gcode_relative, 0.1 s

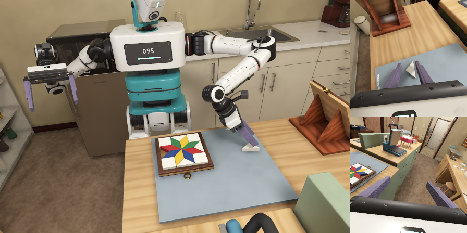R 433 -322 269, 84 31 -44, 40 -91 11, 128. L 458 390 65, 4 62 -79, 100 -7 0, 48. Base. Camera 1144 90 669, -82 1 -57, 5 100 -6

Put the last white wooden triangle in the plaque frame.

T2 G91 G1 X1.0 Y-1.0 Z-6.1
